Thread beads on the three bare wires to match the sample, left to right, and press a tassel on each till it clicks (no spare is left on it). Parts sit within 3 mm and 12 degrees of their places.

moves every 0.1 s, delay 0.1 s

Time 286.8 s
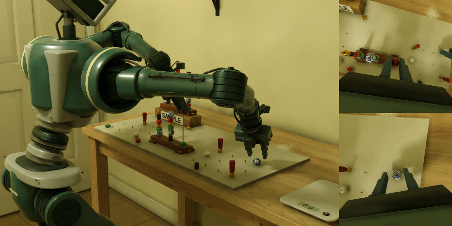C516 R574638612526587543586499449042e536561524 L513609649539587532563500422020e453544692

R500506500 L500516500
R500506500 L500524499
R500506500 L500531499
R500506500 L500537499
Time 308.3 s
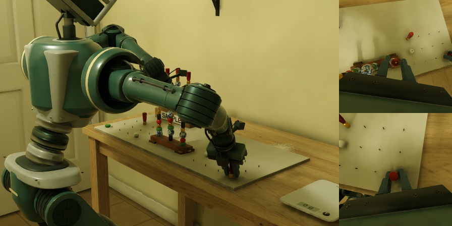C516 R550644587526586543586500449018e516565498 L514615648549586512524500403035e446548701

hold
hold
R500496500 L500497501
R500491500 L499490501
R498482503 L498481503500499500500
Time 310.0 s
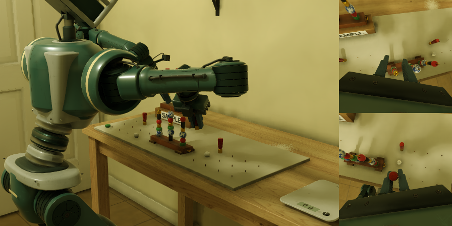C516 R523614625524587544588500452015e539555533 L498607683548587514528499404036e412546719

R466484546500498500500 L479516544
R466483546 L480515544501498500500
R467483546e492484564 L480515543e465509503
R467485545501499500500e487485560 L480514542e469507500
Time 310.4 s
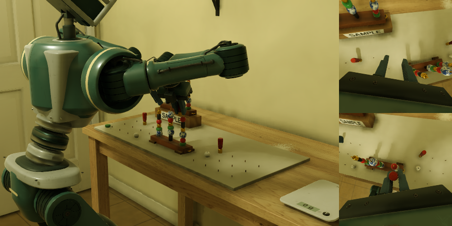C516 R509607644523587544589500455015e542548561 L489613701548587515530500405036e396552722

R469487543501498500500e484488553 L481513540500499500500
R471492539 L482514537
R474497536 L484514535500498500500
R479504528500499500500 L485514531
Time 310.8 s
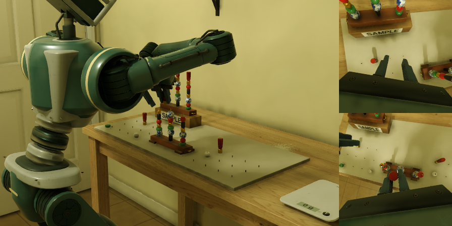C516 R496602662522587545590500456015e536543584 L481619717548586515531500405036e383555722

R486511519 L487514528
R493515510 L489514522
R498513504 L493514516
R499508501 L496510510
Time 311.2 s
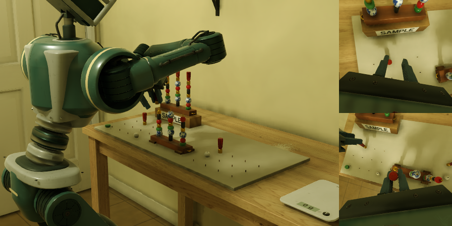C516 R489606670522587545590500456015e531546595 L476625729548586516532499405036e378558721

L498505504
hold
hold
hold
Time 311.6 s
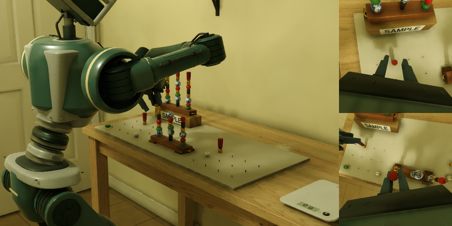C516 R489608671522587545590500457015e531547596 L475628732548586516533499405036e377560721

R504500506 L500505499
R506500512 L500511499
R506502512 L500518499
R503503507 L500521499e507503501
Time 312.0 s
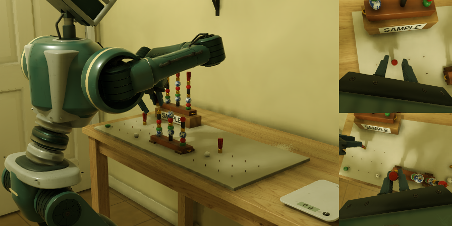C516 R490608674521587545590500457015e531547596 L475631731548586516533500405036e377560721

R501503503e499501502 L500523499
R500503501e499500502 L500522500
R500505500e500500501 L500519500
R500508500e500503501 L499515500
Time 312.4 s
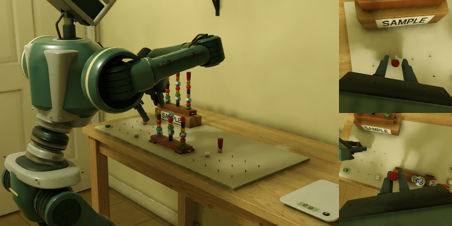C516 R491609675522587545590500457015e530548597 L475640731548586516533500405036e380561722

L500508500
R500501500
hold
hold
R500503500
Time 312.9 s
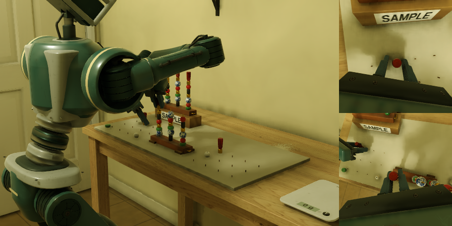C516 R491611675521587545590500457015e530549598 L475643731548586516533500406036e381563722

R500505500
R500506500
R500507499
R500509499
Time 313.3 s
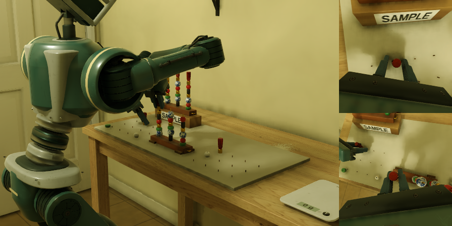C516 R491611675522586545590500457015e530549598 L475643731548586516533500406036e381563722

R500510499
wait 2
R501505500
R501502500
R501500500
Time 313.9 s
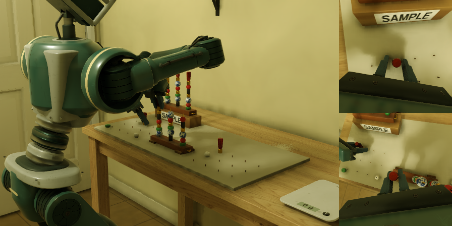C516 R491611675522586546590500457015e531549598 L475643731548586516533500406036e381563722

R501499500
hold
hold
R500498499
L500500501
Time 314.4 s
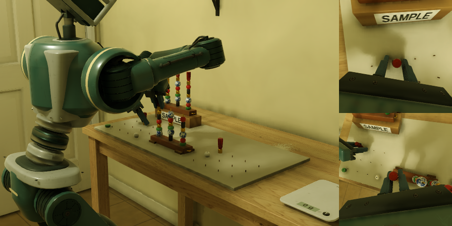C516 R491611675521587545590501457015e531549597 L475643731548586516533500406036e381563722

hold
R500499500
hold
hold
hold
R500500500500500500500
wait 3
R500500500500500500521 L500500500500500501464
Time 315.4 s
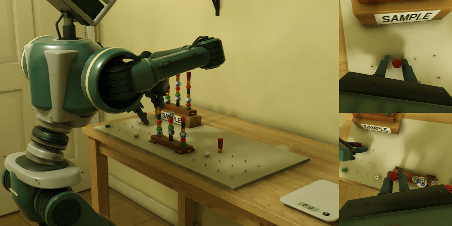C516 R491611675521587545590501457015e531549597 L475643732548586516533500406036e381563722

hold
hold
hold
hold
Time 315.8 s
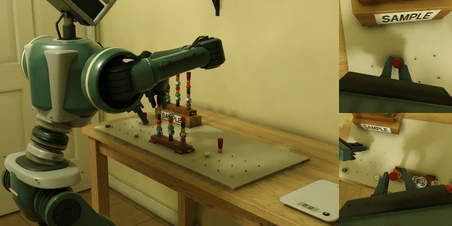C516 R491611675521587545590501457036e531549597 L475643732547587516533500406016e382563722

hold
hold
R499495498500500499500 L500495500
R498488495 L500489500
R497481491 L500477500
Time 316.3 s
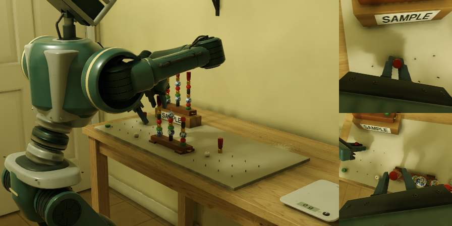C516 R491610675522586545590500457036e531549597 L475641732547587516533500406016e382562722

R498478489 L500467500
R503476486500501500500 L502457497
R508477482 L504452491500501500500
R517484479499501500500 L507451481e497482498
